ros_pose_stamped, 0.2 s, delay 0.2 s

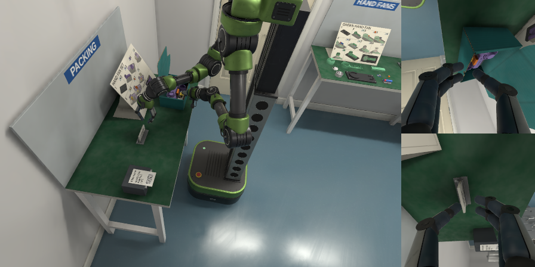R 484 223 125, 3 18 -98, -100 1 -3, 24, tips 0 -21 145, 12 20 147, -12 20 146. L 292 -19 132, 40 -56 -73, 91 17 37, 16, tips 0 17 146, 12 -16 146, -12 -16 147. Base. Camera 109 1027 1083, 5 -63 -78, -98 -17 8
right_pose: {position: {x: 0.4838, y: 0.2228, z: 0.1248}, orientation: {x: -0.702, y: 0.706, z: 0.053, w: 0.076}}
right_gripper: {position: 0.0239}
right_thumb: {thumb_x: 0.0000, thumb_y: -0.0210, thumb_z: 0.1455}
right_index: {index_x: 0.0115, index_y: 0.0199, index_z: 0.1468}
right_middle: {middle_x: -0.0115, middle_y: 0.0202, middle_z: 0.1464}
left_pose: {position: {x: 0.2918, y: -0.0195, z: 0.1320}, orientation: {x: 0.639, y: 0.674, z: -0.071, w: 0.363}}
left_gripper: {position: 0.0162}
left_thumb: {thumb_x: 0.0000, thumb_y: 0.0173, thumb_z: 0.1458}
left_index: {index_x: 0.0115, index_y: -0.0162, index_z: 0.1463}
left_middle: {middle_x: -0.0115, middle_y: -0.0158, middle_z: 0.1467}
base: {forward: 0.0000, left: 0.0000, turn_left: 0.000}

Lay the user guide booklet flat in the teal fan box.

right_pose: {position: {x: 0.5066, y: 0.2577, z: 0.0971}, orientation: {x: -0.717, y: 0.692, z: 0.065, w: 0.057}}
right_gripper: {position: 0.0242}
right_thumb: {thumb_x: 0.0000, thumb_y: -0.0212, thumb_z: 0.1455}
right_index: {index_x: 0.0115, index_y: 0.0197, index_z: 0.1470}
right_middle: {middle_x: -0.0115, middle_y: 0.0201, middle_z: 0.1471}
left_pose: {position: {x: 0.2917, y: -0.0195, z: 0.1320}, orientation: {x: 0.640, y: 0.674, z: -0.071, w: 0.363}}
left_gripper: {position: 0.0159}
left_index: {index_x: 0.0115, index_y: -0.0158, index_z: 0.1462}
left_middle: {middle_x: -0.0115, middle_y: -0.0150, middle_z: 0.1467}
base: {forward: -0.0001, left: 0.0000, turn_left: 0.000}
